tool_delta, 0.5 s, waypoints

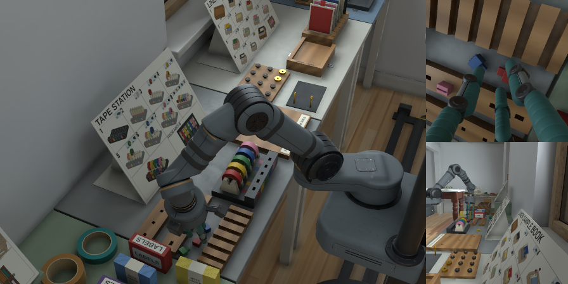R -49 1190 957, 15 95 28, 54 16 -83, 35. Base. Camera 1232, -1 67 74, 100 1 0

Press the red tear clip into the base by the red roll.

R492504519499501501500 B500500500
